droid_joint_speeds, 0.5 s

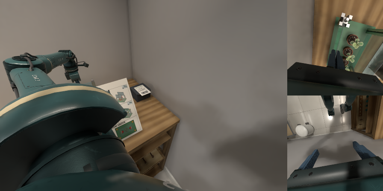R joints 131 39 -94 113 -51 98 -104, 329 -126 383, 0 0 -100, 0 100 0, 110. L joints 79 106 -96 46 -77 79 -65, 108 806 127, -1 2 -100, -7 -100 -2, 2. Torso joints 476. Base. Head 53 38. Camera 82 68 536, 47 62 -62, 80 -61 0

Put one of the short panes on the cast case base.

[0.00, 0.00, 0.00, 0.00, 0.00, 0.00, 0.00, 0.00, 0.00, 0.00, 0.00, 0.00, 0.00, 0.00, 0.01, 0.80, 0.000, 0.000, 0.000, 0.000, 0.00, 0.00]
